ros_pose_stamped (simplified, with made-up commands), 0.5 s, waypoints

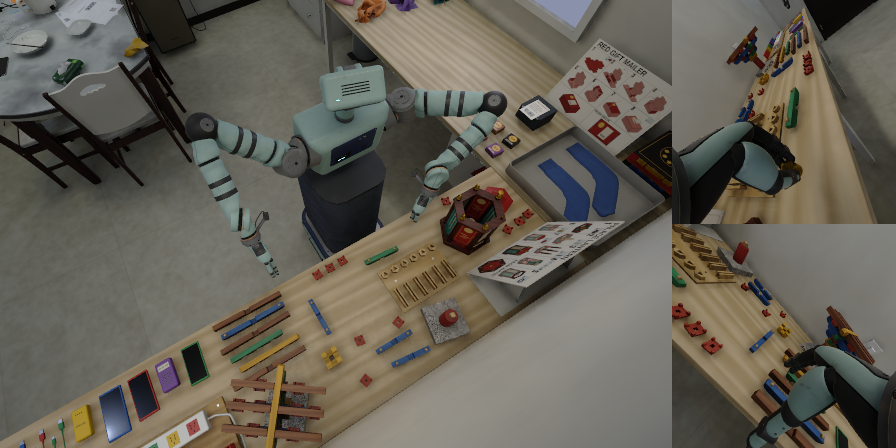R 315 -460 954, 0 0 -100, 100 0 0, 81, tips 13 -10 103, 18 89 104, 3 90 105. L 399 116 862, 0 -1 -100, -55 84 -1, 8, tips 13 -29 104, 18 -50 105, 4 -50 105. Base. Camera 803 -422 2052, -40 19 -90, 50 86 -4
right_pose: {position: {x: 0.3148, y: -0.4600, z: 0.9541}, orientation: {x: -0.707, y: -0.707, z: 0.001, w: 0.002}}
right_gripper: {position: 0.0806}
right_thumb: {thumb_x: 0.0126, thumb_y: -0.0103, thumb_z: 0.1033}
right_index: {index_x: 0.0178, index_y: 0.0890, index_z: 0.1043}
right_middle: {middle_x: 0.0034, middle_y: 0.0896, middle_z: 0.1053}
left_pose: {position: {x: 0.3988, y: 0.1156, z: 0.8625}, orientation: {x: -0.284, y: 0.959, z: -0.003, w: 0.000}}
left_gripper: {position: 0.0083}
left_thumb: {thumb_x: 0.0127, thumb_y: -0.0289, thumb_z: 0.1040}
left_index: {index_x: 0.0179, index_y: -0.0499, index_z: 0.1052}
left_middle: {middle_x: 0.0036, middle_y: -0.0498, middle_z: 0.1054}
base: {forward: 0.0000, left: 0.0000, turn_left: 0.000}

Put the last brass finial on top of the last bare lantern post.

left_pose: {position: {x: 0.4622, y: 0.1771, z: 1.0317}, orientation: {x: -0.376, y: 0.927, z: -0.005, w: 0.002}}
left_gripper: {position: 0.0000}
left_thumb: {thumb_x: 0.0127, thumb_y: -0.0349, thumb_z: 0.1031}
left_index: {index_x: 0.0180, index_y: -0.0459, index_z: 0.1042}
left_middle: {middle_x: 0.0030, middle_y: -0.0477, middle_z: 0.1045}
base: {forward: 0.0000, left: 0.0001, turn_left: 0.000}
